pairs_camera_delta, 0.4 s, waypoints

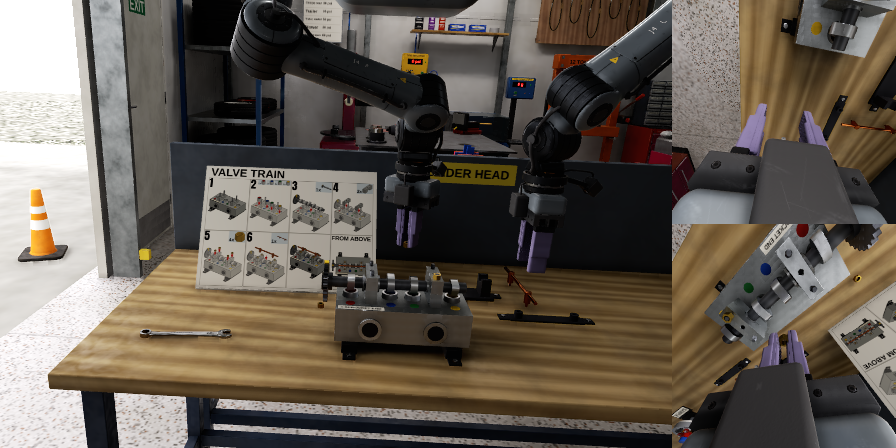R 141 30 998, -4 96 28, -84 -19 51, 12. L 338 62 880, -4 96 29, 5 -28 96, 46. Base. Camera 495, 4 -96 -28

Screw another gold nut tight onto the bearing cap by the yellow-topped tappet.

R: position x=+48 y=+24 z=-12 rotation rx=+0.6 ry=-14.9 rz=-4.4 grip=-12 | L: position x=+0 y=+0 z=+0 rotation rx=+0.0 ry=+0.0 rz=+0.1 | base forward=+0 left=+0 turn_left=+0.0
